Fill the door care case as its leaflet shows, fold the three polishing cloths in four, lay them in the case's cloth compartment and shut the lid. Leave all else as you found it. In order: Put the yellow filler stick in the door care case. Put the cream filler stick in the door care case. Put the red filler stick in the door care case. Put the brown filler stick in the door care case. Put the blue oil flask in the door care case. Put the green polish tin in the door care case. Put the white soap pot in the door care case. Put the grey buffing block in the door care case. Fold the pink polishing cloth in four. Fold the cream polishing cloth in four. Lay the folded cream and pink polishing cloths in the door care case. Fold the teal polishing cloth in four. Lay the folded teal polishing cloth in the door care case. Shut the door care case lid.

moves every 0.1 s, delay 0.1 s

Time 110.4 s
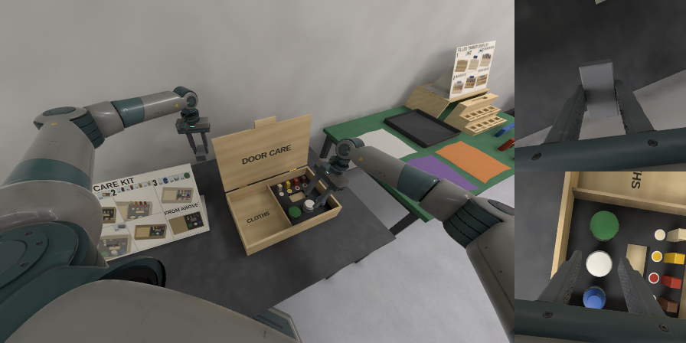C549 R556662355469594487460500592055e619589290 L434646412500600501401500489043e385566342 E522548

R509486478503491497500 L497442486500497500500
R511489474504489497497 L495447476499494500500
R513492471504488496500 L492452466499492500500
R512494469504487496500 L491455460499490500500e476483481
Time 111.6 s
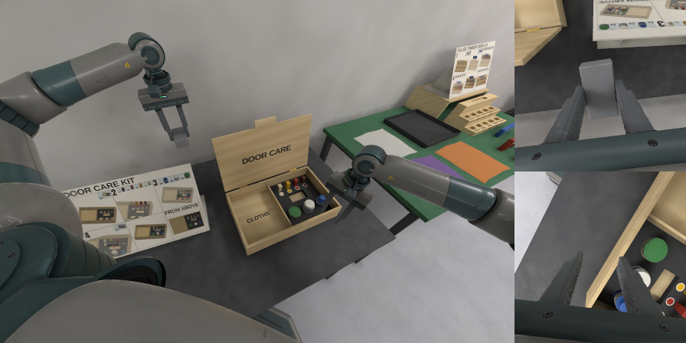C549 R567653329488599491427497569052e637581276 L431603382500600501410500457043e367551328 E522548

R512494470504487495500 L537502466499478500500
R513494470504487495497 L537502466500478499500
R512494470504487495500 L536502466500478499500
R511494472503488496500 L534501468500479499500e515498513
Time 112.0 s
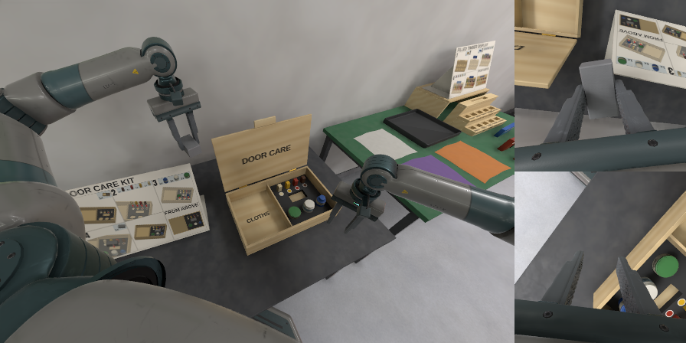C549 R571652319494600495418498557049e642579271 L443604371499600500424500435043e370552330 E522548

R508496480502492497500 L524500477499485500500
R505498490501496499500 L514500487
R502499496 L505500495
hold
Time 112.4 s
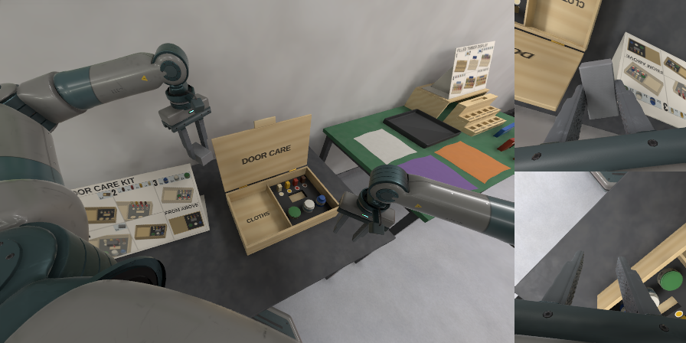C549 R574651313498600498412499547049e645578267 L452605363499600500438500422043e373551334 E522548

hold
hold
R503498493501497499500 L513500489501493500500
R505498488502495498500 L527504482501486500500
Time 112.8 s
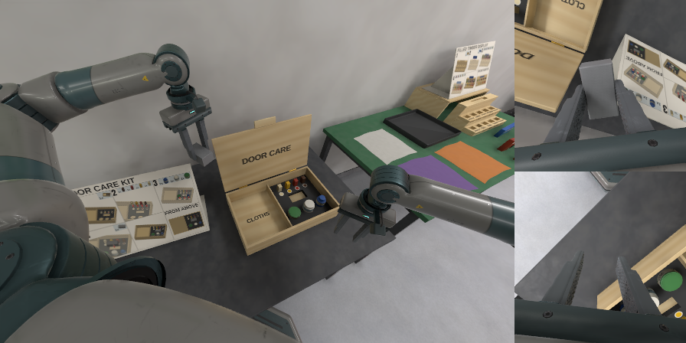C549 R574650312498600498412499547049e645578266 L452605363500600500438499421043e374551334 E522548

R506498488502495498500 L540511482501481500500
R505498491 L546517488500480500500
L550524496500480499500e542508530
R501499497 L552528501500480499500
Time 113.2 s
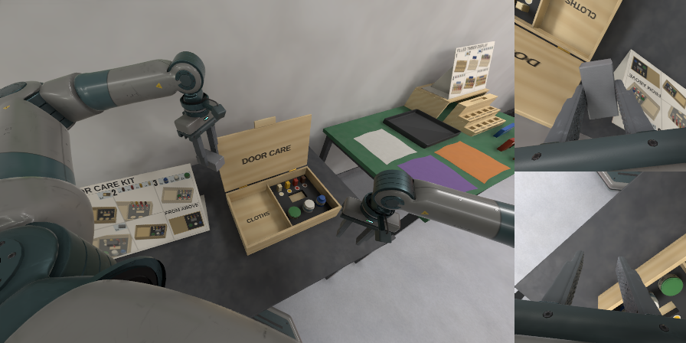C549 R575650309500600500410500543049e647577264 L463608358499600500454500411043e381553341 E522548

L553530504500481499500
L553530505500481499500
L553530505501481499500
L553531505501480500500
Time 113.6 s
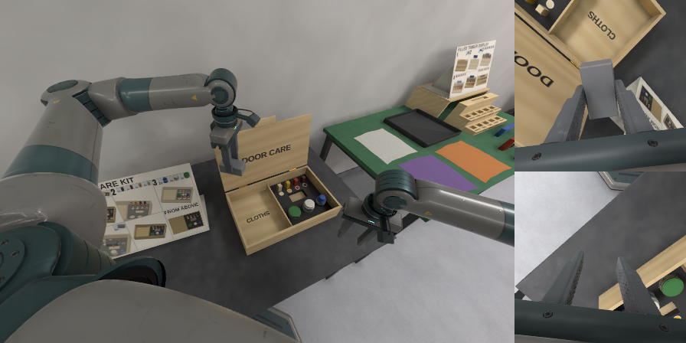C549 R575649309500600500409500542049e647577264 L481617359500600500476499403043e397556350 E522548

L554531505501480500500
L554531505501481499500
L554530505501481499500
L553530505501481499500
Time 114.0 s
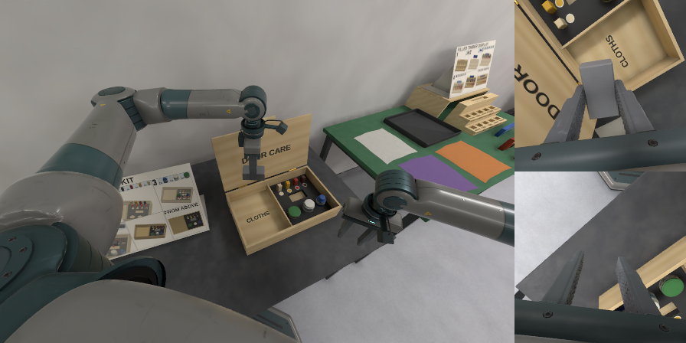C549 R575649308500600500409500542049e647577264 L499628361499600500499500400043e414563357 E522548

L553530505501481499500
L552531506501481499500
L552531507501481499500
L552532508501483499500
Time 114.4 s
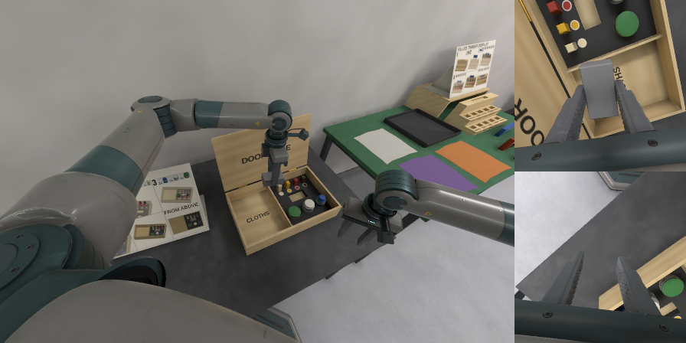C549 R575649308500600500409500542049e647577264 L517639363499600499522500402043e432570360 E522548

L549534510501487500500
L546536512501491500500
L543537514
L538538515
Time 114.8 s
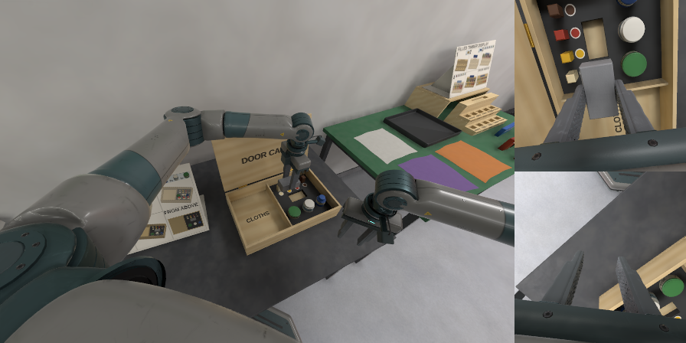C549 R575649308500600500409500542049e647577264 L534651367499600499538500408043e450577359 E522548

L530534513
L521529510
L512520507
L505512503
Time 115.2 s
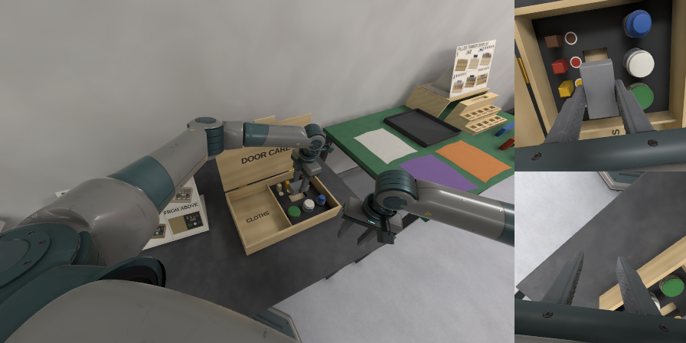C549 R575649308500600500409500542049e646577264 L546663371499600499540500408043e463583356 E522548

L501505501
hold
hold
hold
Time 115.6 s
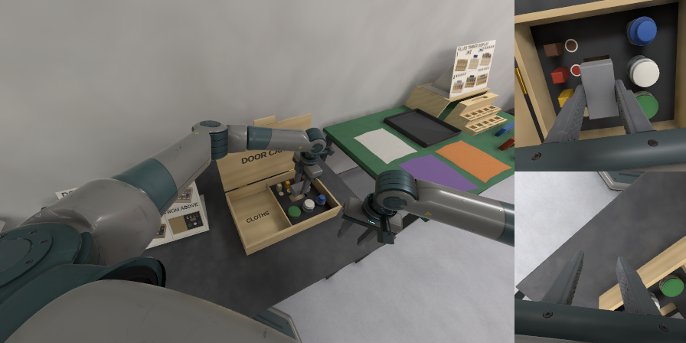C549 R575649308500600500409500542049e646577264 L547666372500600500539500408043e465585356 E522548

hold
R499499500
R498499500 L497499500
hold
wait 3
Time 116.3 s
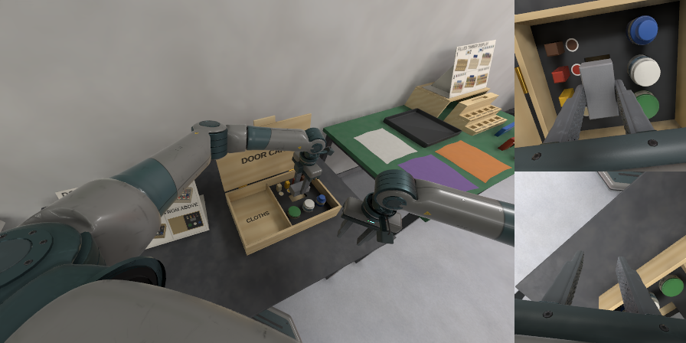C549 R575649309500600500409500542049e646577264 L547666372500600500539500408043e464585356 E522548

L499501499
L499503499
L499508499
L499512499
L500514499500500499500
